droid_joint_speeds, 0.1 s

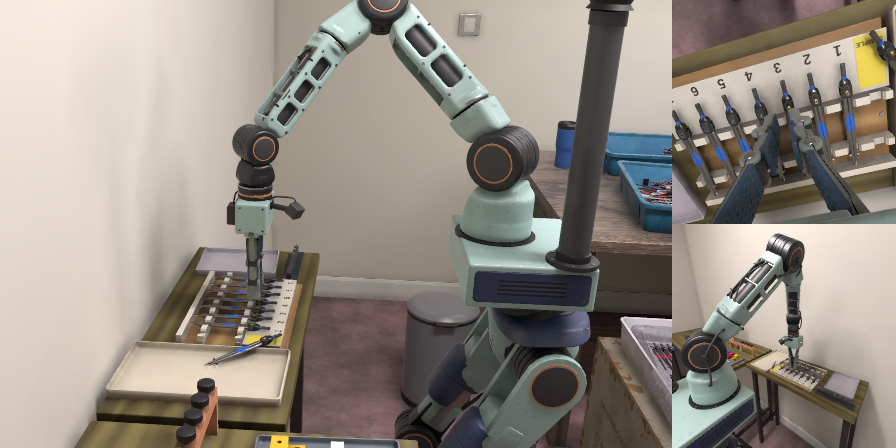R joints 30 41 40 112 -40 41 36, 483 16 870, 1 0 -100, 2 100 0, 13. Torso joints 366. Base. Camera 300 1355 1471, 2 -94 -33, -100 -3 4

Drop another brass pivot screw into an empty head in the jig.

[0.54, -0.13, 0.02, 0.12, 0.09, -0.03, -0.54, 0.91, 0.000, 0.000, 0.000, 0.00]
